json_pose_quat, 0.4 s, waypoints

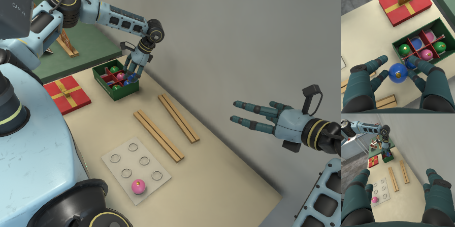R 520 -197 355, 14 88 -45, 91 -29 -30, 112, tips 19 -66 131, 19 66 131, -19 66 131, -19 -66 131. L 469 339 142, -42 24 -88, 50 87 -1, 41, tips 19 29 131, 19 -29 131, -19 -29 132, -19 29 131. Base. Camera 103 -323 743, 46 48 -75, 77 -63 7
{"right": {"position": [0.520, -0.197, 0.355], "rotation": [0.403, -0.732, -0.437, -0.333], "gripper": 0.112, "thumb": [0.019, -0.066, 0.131], "index": [0.019, 0.066, 0.131], "middle": [-0.019, 0.066, 0.131], "ring": [-0.019, -0.066, 0.131]}, "left": {"position": [0.469, 0.339, 0.142], "rotation": [0.240, -0.251, -0.936, -0.062], "gripper": 0.041, "thumb": [0.019, 0.029, 0.131], "index": [0.019, -0.029, 0.131], "middle": [-0.019, -0.029, 0.132], "ring": [-0.019, 0.029, 0.131]}, "base": [0.000, 0.000, 0.000]}

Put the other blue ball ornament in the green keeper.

{"right": {"position": [0.520, -0.198, 0.355], "rotation": [0.404, -0.730, -0.441, -0.331]}, "left": {"position": [0.428, 0.442, 0.136], "rotation": [0.233, -0.362, -0.898, -0.094], "middle": [-0.019, -0.023, 0.130], "ring": [-0.019, 0.023, 0.129]}}
